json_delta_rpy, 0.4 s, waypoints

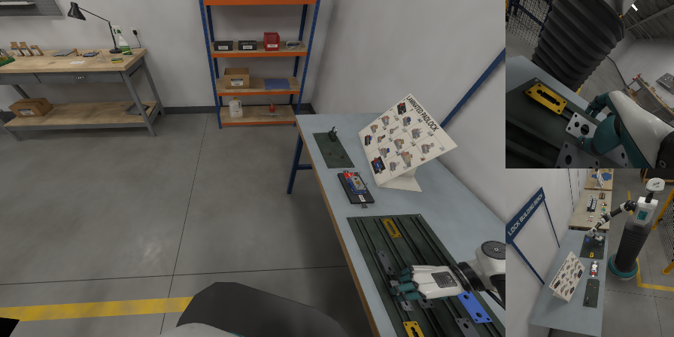R 292 -387 28, -8 24 -97, -30 92 26, 44, tips 15 17 124, 23 76 126, 6 76 125, -10 40 66, -22 39 59. Base. Camera 68 15 691, 66 19 -73, 26 -96 0

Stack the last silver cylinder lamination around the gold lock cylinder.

{"arm": {"position": {"x": 0.2, "y": -0.2, "z": -5.4}, "rotation": {"roll": -0.1, "pitch": -0.1, "yaw": 0.0}, "grip": 0.39, "thumb": {"thumb_x": 0.1, "thumb_y": 5.5, "thumb_z": 0.0}, "index": {"index_x": 0.0, "index_y": -6.5, "index_z": 0.0}, "middle": {"middle_x": 0.0, "middle_y": -5.9, "middle_z": 0.0}, "ring": {"ring_x": -0.1, "ring_y": -0.1, "ring_z": -0.9}, "little": {"little_x": 0.1, "little_y": 0.0, "little_z": -0.1}}}
